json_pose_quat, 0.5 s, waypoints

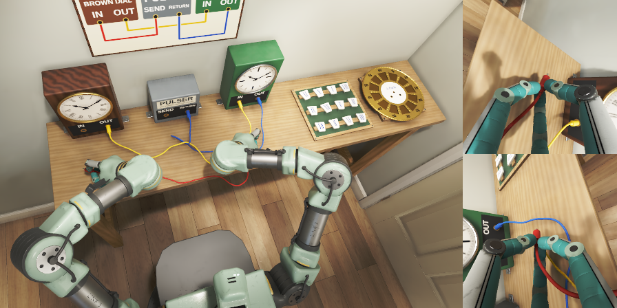R 502 -256 66, 43 -63 -65, -36 54 -76, 1, tips 0 -14 146, 4 2 145, -6 3 145. L 516 256 66, 44 61 -66, 39 54 75, 5, tips 0 16 146, 7 -4 146, -7 -4 146. Base. Camera 87 99 995, 37 -26 -89, -30 -94 14
{"right": {"position": [0.502, -0.256, 0.066], "rotation": [0.124, -0.262, 0.869, -0.401], "gripper": 0.001, "thumb": [0.000, -0.014, 0.146], "index": [0.004, 0.002, 0.145], "middle": [-0.006, 0.003, 0.145]}, "left": {"position": [0.516, 0.256, 0.066], "rotation": [0.130, 0.281, 0.867, 0.391], "gripper": 0.005, "thumb": [0.000, 0.016, 0.146], "index": [0.007, -0.004, 0.146], "middle": [-0.007, -0.004, 0.146]}, "base": [0.000, 0.000, 0.000]}

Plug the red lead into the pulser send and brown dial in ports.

{"right": {"position": [0.534, -0.141, 0.075], "rotation": [0.224, -0.425, 0.778, -0.405], "gripper": 0.000, "thumb": [0.000, -0.007, 0.143], "index": [-0.005, -0.002, 0.139], "middle": [0.003, -0.002, 0.140]}, "left": {"position": [0.541, 0.265, 0.075], "rotation": [0.226, 0.432, 0.776, 0.400], "gripper": 0.000, "thumb": [0.000, 0.008, 0.143], "index": [-0.004, 0.002, 0.139], "middle": [0.004, 0.002, 0.139]}}
